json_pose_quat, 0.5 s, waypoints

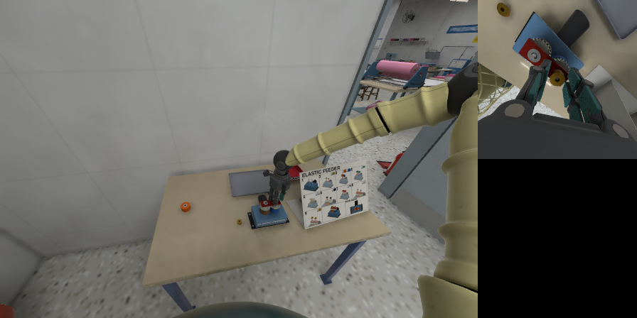R 661 -209 160, 0 0 -100, 58 -82 0, 34. Camera 138 -4 782, 81 -3 -59, -4 -100 0
{"arm": {"position": [0.661, -0.209, 0.160], "rotation": [0.000, -0.953, -0.302, 0.000], "gripper": 0.034}}

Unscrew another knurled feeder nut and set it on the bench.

{"arm": {"position": [0.660, -0.209, 0.160], "rotation": [-0.001, -0.975, 0.224, 0.000]}}
